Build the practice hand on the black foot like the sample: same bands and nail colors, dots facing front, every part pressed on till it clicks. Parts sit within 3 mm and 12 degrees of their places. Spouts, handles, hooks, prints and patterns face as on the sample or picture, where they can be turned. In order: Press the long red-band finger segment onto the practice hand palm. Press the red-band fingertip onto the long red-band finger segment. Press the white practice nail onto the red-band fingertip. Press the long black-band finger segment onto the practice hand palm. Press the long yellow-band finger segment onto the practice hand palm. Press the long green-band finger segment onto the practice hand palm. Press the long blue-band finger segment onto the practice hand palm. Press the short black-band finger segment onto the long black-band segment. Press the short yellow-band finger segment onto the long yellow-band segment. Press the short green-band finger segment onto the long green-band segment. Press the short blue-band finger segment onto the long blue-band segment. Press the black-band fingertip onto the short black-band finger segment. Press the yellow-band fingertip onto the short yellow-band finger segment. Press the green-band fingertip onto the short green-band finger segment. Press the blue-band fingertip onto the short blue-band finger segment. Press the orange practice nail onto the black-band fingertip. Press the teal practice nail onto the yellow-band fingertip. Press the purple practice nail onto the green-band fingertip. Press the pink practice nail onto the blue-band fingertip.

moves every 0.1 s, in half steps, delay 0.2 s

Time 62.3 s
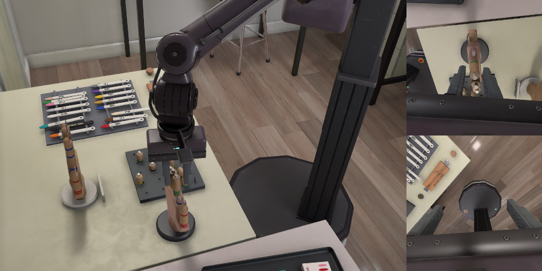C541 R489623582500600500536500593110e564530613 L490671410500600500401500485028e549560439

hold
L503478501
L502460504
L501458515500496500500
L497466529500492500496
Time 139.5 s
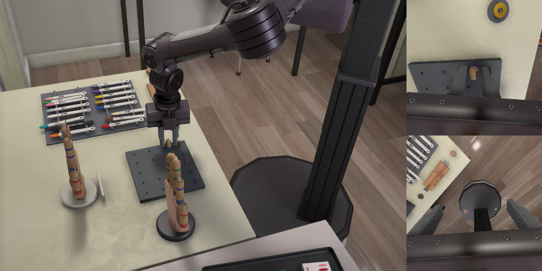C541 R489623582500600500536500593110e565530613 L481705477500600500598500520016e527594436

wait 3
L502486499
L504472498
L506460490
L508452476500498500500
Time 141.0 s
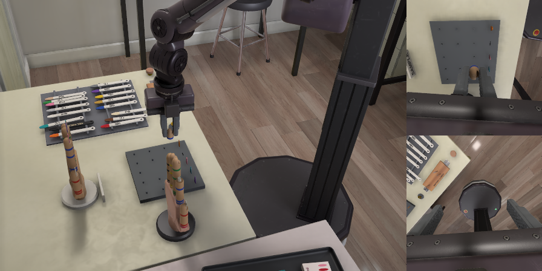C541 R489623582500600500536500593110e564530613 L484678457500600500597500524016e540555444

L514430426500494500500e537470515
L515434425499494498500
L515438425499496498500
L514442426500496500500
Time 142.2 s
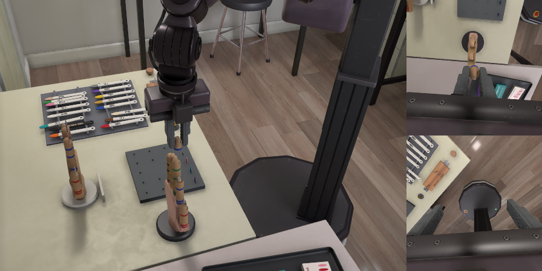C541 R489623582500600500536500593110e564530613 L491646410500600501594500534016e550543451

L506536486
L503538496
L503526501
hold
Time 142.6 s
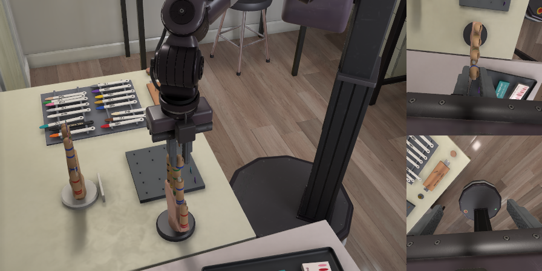C541 R489623582500600500536500593110e564530613 L492653405500600501594500535016e548547448

hold
L504496503
hold
hold
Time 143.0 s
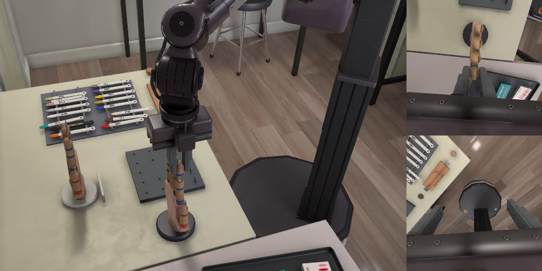C541 R489623582500600500536500593110e564530613 L492655405500600500594500535016e548548448

L503508501
L503518501
L503520501
L504516503
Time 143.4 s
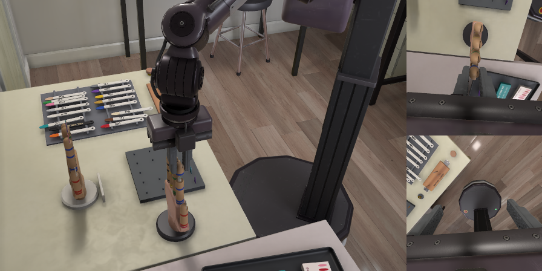C541 R489623582500600500536500593110e564530613 L492657405500600500594500535016e548549447

L504516503
L504522503
L504528503
L504532503
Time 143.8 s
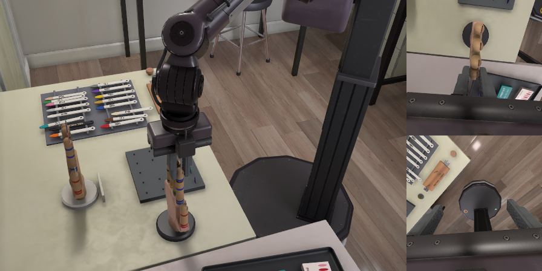C541 R489623582500600500536500593110e564530613 L492660405499600500594501535016e547550446

L504532503
hold
hold
hold
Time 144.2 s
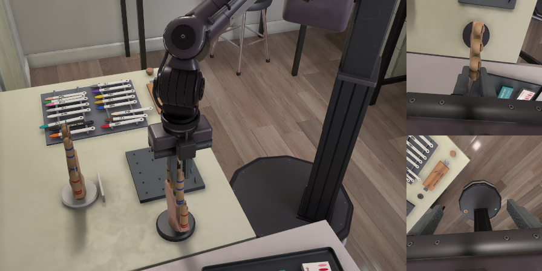C541 R490623583500600500536500593110e564530612 L492661405499600500594501535016e546551445

L504508503
L504496503
L504494503
hold
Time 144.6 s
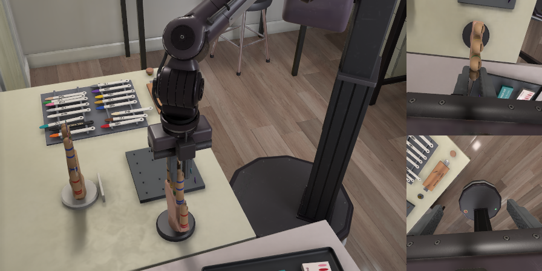C541 R489623582500600500536500593110e564530612 L492661405500600500594500535016e546551446

hold
hold
L504494503500500500512
hold
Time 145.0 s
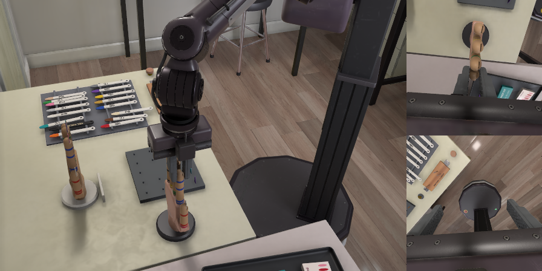C541 R489623582500600500536500593110e564530613 L492661405499600500594501535016e547550446

hold
hold
hold
hold
hold
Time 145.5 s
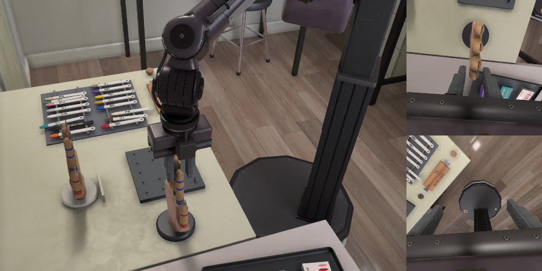C541 R489623582500600500536500593110e564530613 L492661405499600500594501535028e547550446

hold
hold
L503484501
L504468503e503494505
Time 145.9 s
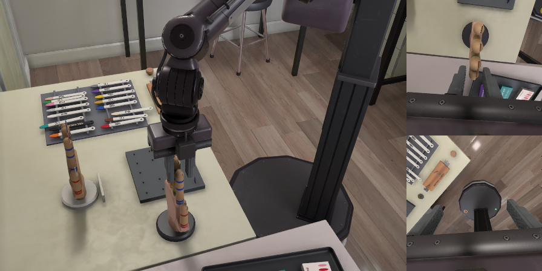C541 R489623582500600500536500593110e564530613 L492661405500600500594500535028e547550446

L504458503e505490509
L503458505500500500485e501488511
L502462513
L502472526
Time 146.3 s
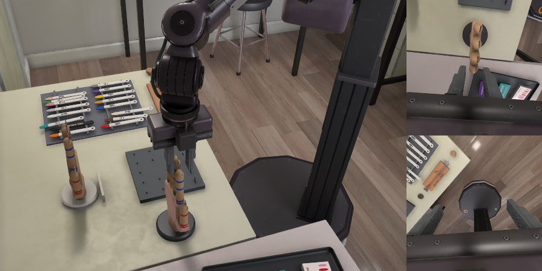C541 R489623582500600500536500593110e564530613 L492653405500600500594500535028e549547448

L500482540
L499492550
L500504556
L498516562
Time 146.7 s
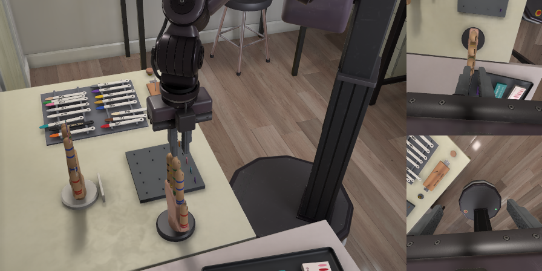C541 R489623582500600500536500593110e564530613 L492649413500600500594500535013e552544451

L499528568
L497536573502502499500
L498546575
L499552577
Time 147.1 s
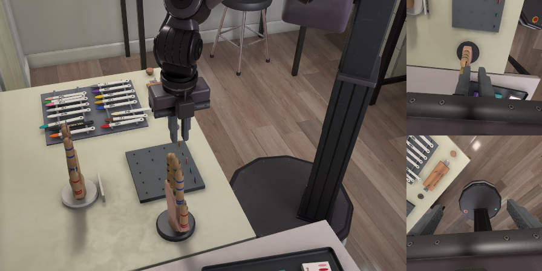C541 R489623582500600500536500593110e564530613 L491655428500600500594500534013e553544451

L497556578
L497560578
L498564580
L497564578e460548471
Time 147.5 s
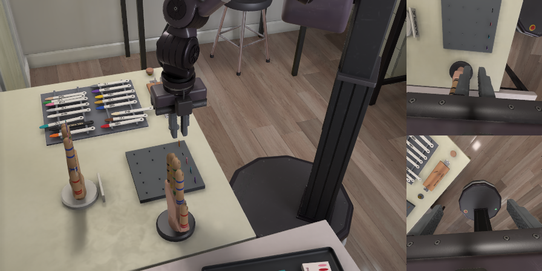C541 R489623582500600500536500593110e564530613 L490668445500600500594500534013e549549446

L498562575
L499562572
L497560569498502501500
L498556566
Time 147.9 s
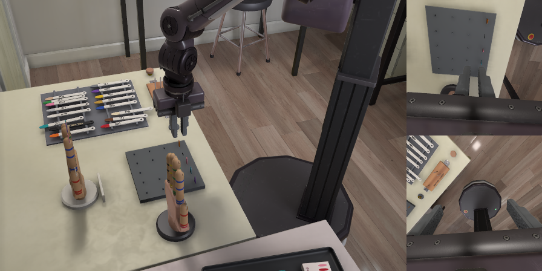C541 R489623582500600500536500593110e564530613 L489682462500600500594499534013e539561441

L500550561
L500544552501500502500
L500536540
L500528531
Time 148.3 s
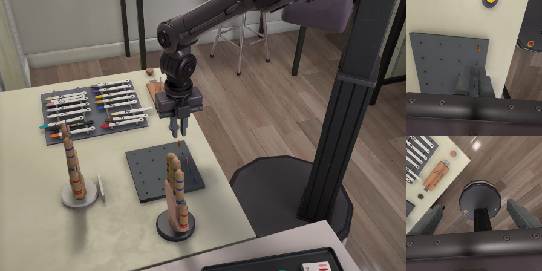C541 R489623582500600500536500593110e564530613 L488694475500600500594500533013e531576437

L500514518
hold
L503498501
hold
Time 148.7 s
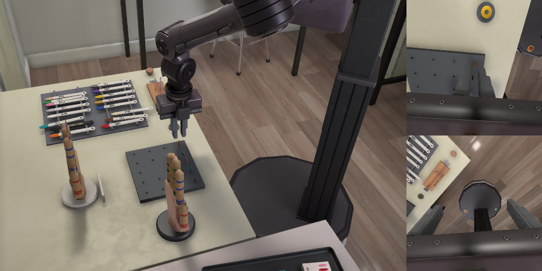C541 R489623582500600500536500593110e564530613 L488698479500600500594500533013e529583436

hold
L503504501
L503512501
L503520501
L503524501
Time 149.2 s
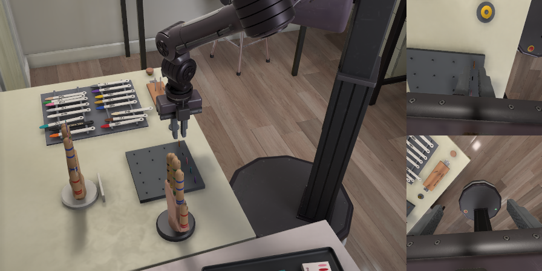C541 R489623582500600500536500593110e564530613 L488700479500600500594500533013e529585436

L503518501
L503512501
hold
hold
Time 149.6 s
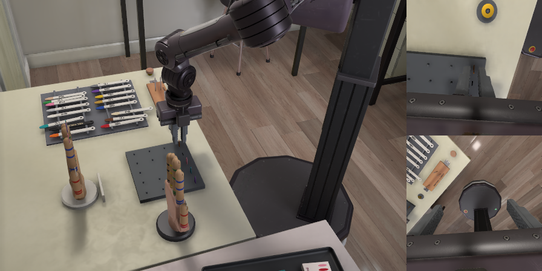C541 R489623582500600500536500593110e564530613 L488704479500600500594500533013e528589436

L503498501500500500487
hold
hold
hold
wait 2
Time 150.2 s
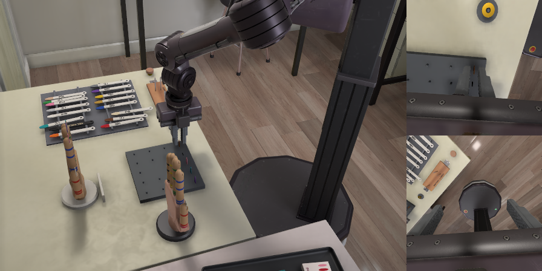C541 R489623582500600500536500593110e564530613 L488705479500600500594500533009e528589436

hold
hold
L503484501
L502470499500498500500
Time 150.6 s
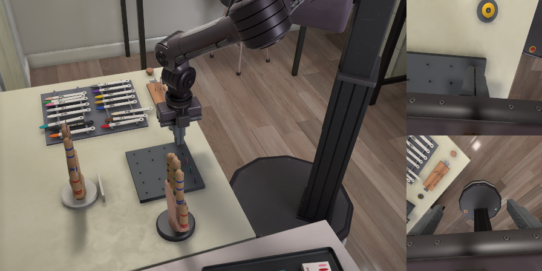C541 R489623582500600500536500593110e564530613 L488705479500600500594500533000e528589436

L504462494500490500500
L503460487500478500500
L501458479500468500500
L502456474500460500500
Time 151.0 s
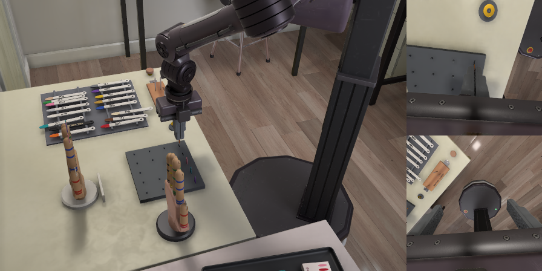C541 R489623582500600500536500593110e564530613 L488697477500600500591500541000e530581437

L502456470500452500500
L503456467500446500500
L503454462500442500500
L502452461500438500500
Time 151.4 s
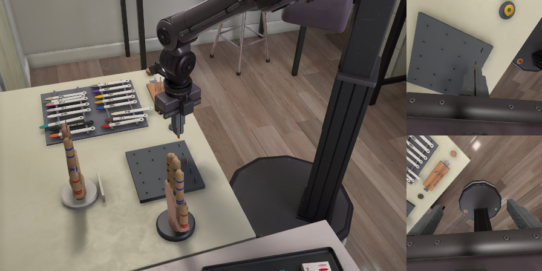C541 R489623582500600500536500593110e564530613 L488688471500600500571500571000e535569438

L501452459500434500500
L502454456500432500500
L504454455500430500500
L504454455500426500500
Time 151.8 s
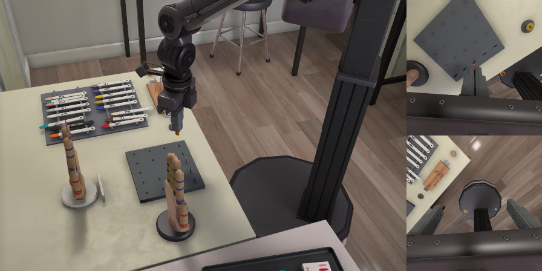C541 R489623582500600500536500593110e564530613 L488678461500600500528500596000e543561440

L501454454500426500500
L501456454499426498500
L503458453499424498500e523500497
L503460453498424501500
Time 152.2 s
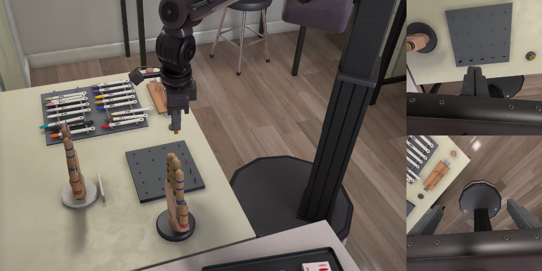C541 R489623582500600500536500593110e564530613 L488668451500600500471500596000e551557441

L503460453498426501500
L503462453500428500500
L502466456500428500500
L503470458499430498500
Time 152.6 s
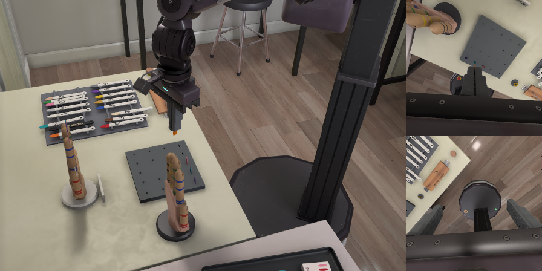C541 R489623582500600500536500593110e564530613 L488659440500600500423500564000e556557440

L503472458500434500500
L502476461500438500500
L501482463500440500500
L502490465500444500500
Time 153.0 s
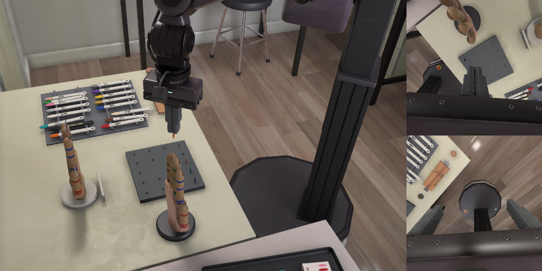C541 R489623582500600500536500593110e564530613 L488653431500600500402500518000e558557440

L502496470498450501500
L502502474497456499500
L503504479500466500500
L503506485500474500500
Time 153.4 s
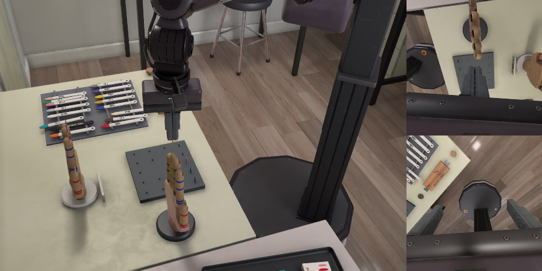C541 R489623582500600500536500593110e564530613 L487653423500600500402500478000e558560439

L504502494500486500500
L504500498
hold
hold
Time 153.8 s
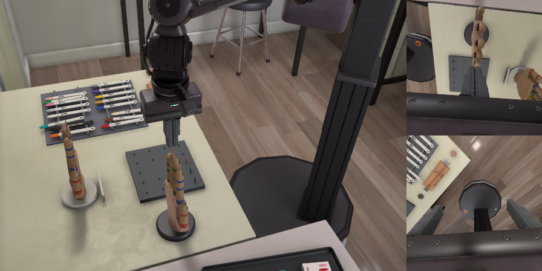C541 R489623582500600500536500593110e564530613 L487654421500600500406500467000e557561438

L503504501
L504508500
L504512500
L503512501
L499510503
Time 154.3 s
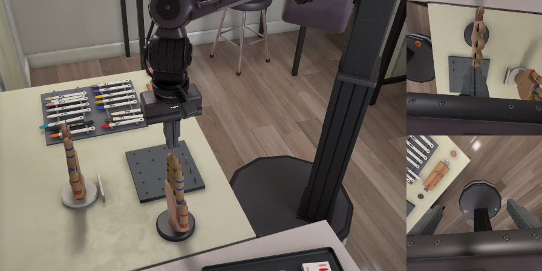C541 R489623582500600500536500593110e564530613 L488655421500600500406500467000e557561438

L499508503
L500508500
L502508499
L503508501
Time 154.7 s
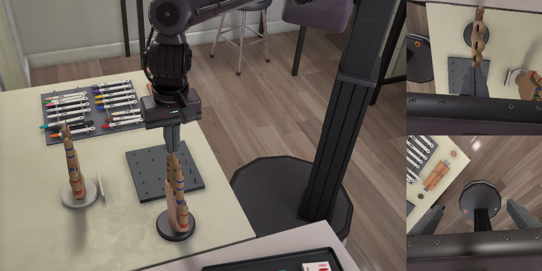C541 R489623582500600500536500593110e564530613 L487658421501600500406501467000e556562437

L501506502
hold
hold
L503508501
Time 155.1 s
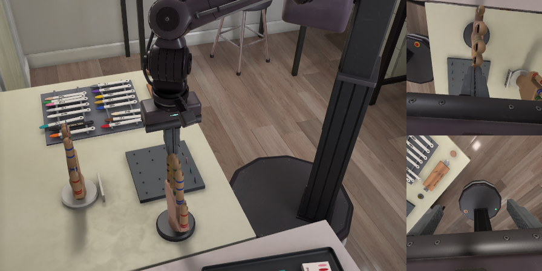C541 R489623582500600500536500593110e564530613 L487660421501600500406501467000e555563437

L503514501
L503520501
L503522501
L503522501
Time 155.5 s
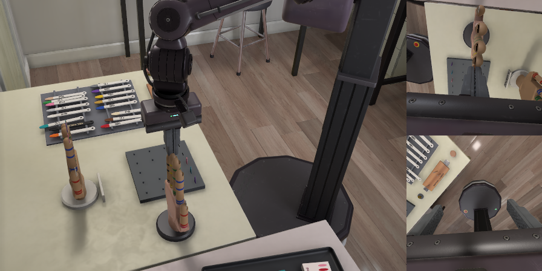C541 R490623583500600500536500593110e564530612 L487660421500600500406500467000e555563437

hold
hold
L503508501
L503496501
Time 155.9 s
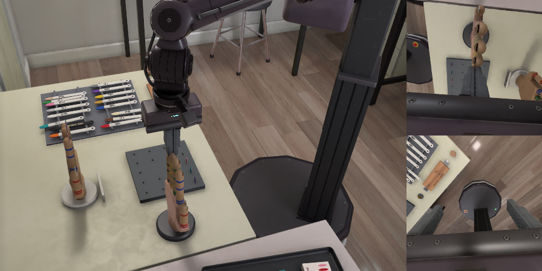C541 R490623583500600500536500593110e564530612 L487660421500600500406500467000e555563437

L503494501
hold
hold
hold
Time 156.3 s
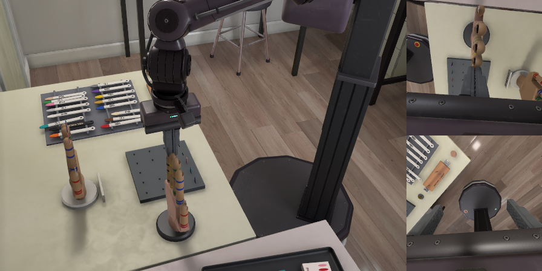C541 R489623582500600500536500593110e564530613 L487660421501600501406501467000e556563437

L503494501498500501513
hold
hold
hold
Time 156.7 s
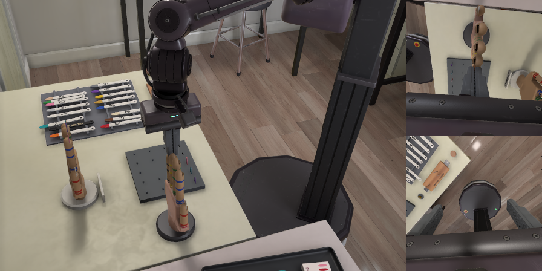C541 R489623582500600500536500593110e564530613 L487660421501600500406500467000e556563437

hold
hold
hold
hold
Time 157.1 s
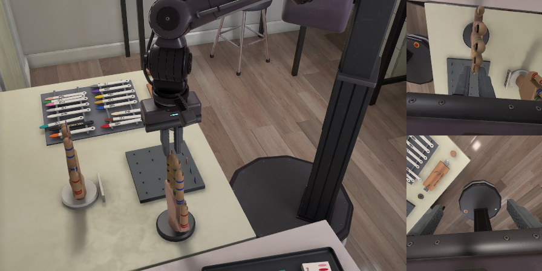C541 R489623582500600500536500593110e564530613 L487659421500600500406500467013e556563437

hold
hold
L504488503
L504478503
L507474510
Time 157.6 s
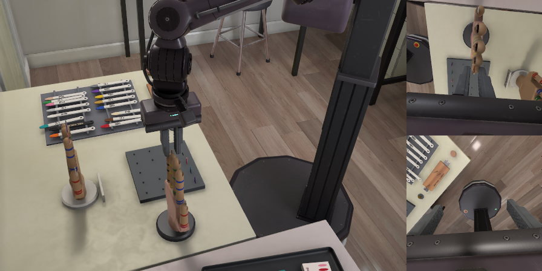C541 R489623582500600500536500593110e564530613 L487659421500600500406500467013e556562437

L510474520
L510480529
L511492535
L514510540
